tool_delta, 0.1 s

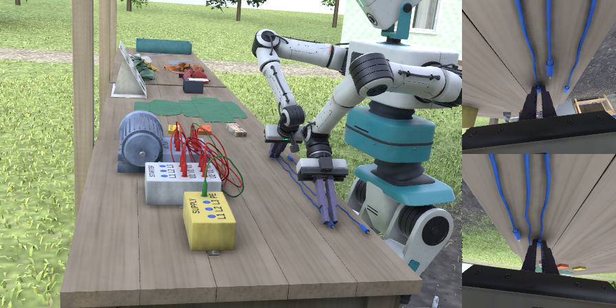R 194 532 1825, -11 70 71, -99 0 -16, 11. L 293 532 1257, 11 69 -71, 99 0 15, 12. Base. Camera 1369, 2 29 96, 100 -7 0

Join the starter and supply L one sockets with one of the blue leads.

R498499496500500500489 L499501498500500500489 B500500500
